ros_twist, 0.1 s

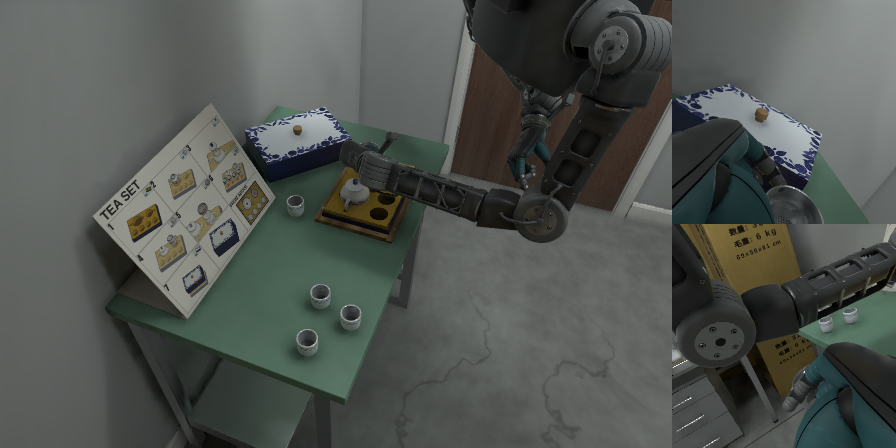R 31 164 170, -3 79 -61, 100 4 0, 39, tips 15 10 124, 15 84 126, 6 43 74, -10 40 66. L 307 -170 119, -65 -53 -55, -63 78 1, 34, tips 15 -13 124, 15 -79 125, 6 -45 63, -10 -44 55. Base. Camera 810 802 970, -27 -64 -72, -92 40 0

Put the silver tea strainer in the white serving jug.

right_twist: {linear: {x: 0.000, y: 0.000, z: 0.000}, angular: {x: 0.00, y: 0.00, z: 0.00}}
right_gripper: {position: 0.039}
right_thumb: {thumb_x: 0.000, thumb_y: 0.000, thumb_z: 0.000}
right_index: {index_x: 0.000, index_y: 0.000, index_z: 0.000}
right_middle: {middle_x: 0.000, middle_y: 0.000, middle_z: 0.000}
right_ring: {ring_x: 0.000, ring_y: 0.000, ring_z: 0.000}
left_twist: {linear: {x: -0.012, y: -0.029, z: -0.047}, angular: {x: 0.01, y: 0.01, z: -0.04}}
left_gripper: {position: 0.019}
left_thumb: {thumb_x: 0.000, thumb_y: 0.000, thumb_z: 0.000}
left_index: {index_x: 0.000, index_y: 0.000, index_z: 0.000}
left_middle: {middle_x: 0.000, middle_y: 0.000, middle_z: 0.000}
left_ring: {ring_x: 0.000, ring_y: 0.000, ring_z: 0.000}
cmd_vel: {linear: {x: 0.000, y: 0.000}, angular: {z: 0.00}}
